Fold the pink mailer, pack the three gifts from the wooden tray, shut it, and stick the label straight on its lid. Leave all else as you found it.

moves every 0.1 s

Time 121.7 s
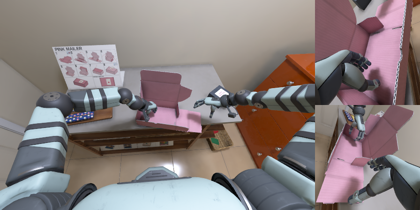C556 R564643337478596486418489556081t513489603i518589604m503589605r489590602e606547287 L489663341492599492430489429040t512487604i518435606m503434605r489434602e420581299 E496556

L507525504
L504516501
L501507500
hold
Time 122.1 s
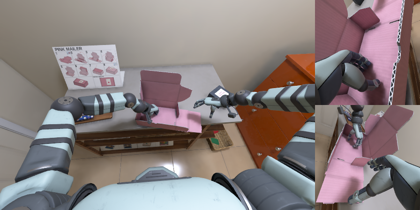C556 R564643337478596486418489556081t513489603i518589604m503589605r489590602e606547287 L491671342493599492430489429040t512487604i518435606m503434605r489434602e423587300 E496556

hold
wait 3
R499498498 L498498498
R498498497 L498497497
hold
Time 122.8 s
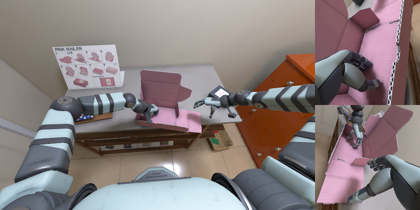C556 R563643337478596486418489556081t513489603i518589604m503589605r489590602e606547287 L491671342493599492430489429040t512487604i518435606m503434605r489434602e423587300 E496556

hold
hold
L499501499
R499499499 L499503499
L499506498
